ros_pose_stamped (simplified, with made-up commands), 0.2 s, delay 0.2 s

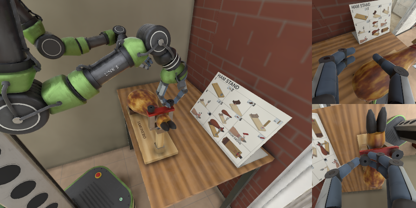R 364 -348 317, 1 3 -100, -83 55 1, 17, tips 0 -17 144, 12 17 146, -12 17 146. L 563 -57 316, 35 -74 -58, -91 -42 0, 41, tips 0 30 145, 12 -28 147, -12 -29 146. Base. Camera -18 -585 646, 62 50 -61, 63 -78 0
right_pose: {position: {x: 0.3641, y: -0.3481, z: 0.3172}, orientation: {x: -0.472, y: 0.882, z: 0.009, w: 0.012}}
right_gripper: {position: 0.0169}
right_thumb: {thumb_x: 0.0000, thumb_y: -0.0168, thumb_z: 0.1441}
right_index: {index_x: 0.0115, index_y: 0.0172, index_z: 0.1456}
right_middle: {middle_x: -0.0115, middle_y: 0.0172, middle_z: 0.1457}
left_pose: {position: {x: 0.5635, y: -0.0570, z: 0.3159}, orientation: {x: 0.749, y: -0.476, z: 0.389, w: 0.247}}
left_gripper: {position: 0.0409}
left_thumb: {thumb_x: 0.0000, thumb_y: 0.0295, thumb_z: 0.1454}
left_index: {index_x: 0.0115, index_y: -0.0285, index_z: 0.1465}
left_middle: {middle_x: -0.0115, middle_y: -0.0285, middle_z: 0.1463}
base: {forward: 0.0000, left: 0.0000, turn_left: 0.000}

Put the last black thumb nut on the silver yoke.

right_pose: {position: {x: 0.3635, y: -0.3482, z: 0.3064}, orientation: {x: -0.448, y: 0.894, z: 0.010, w: 0.011}}
right_gripper: {position: 0.0015}
right_thumb: {thumb_x: 0.0000, thumb_y: -0.0055, thumb_z: 0.1398}
right_index: {index_x: 0.0115, index_y: 0.0073, index_z: 0.1417}
right_middle: {middle_x: -0.0115, middle_y: 0.0072, middle_z: 0.1418}
left_gripper: {position: 0.0410}
left_thumb: {thumb_x: 0.0000, thumb_y: 0.0298, thumb_z: 0.1454}
left_index: {index_x: 0.0115, index_y: -0.0297, index_z: 0.1466}
left_middle: {middle_x: -0.0115, middle_y: -0.0289, middle_z: 0.1464}
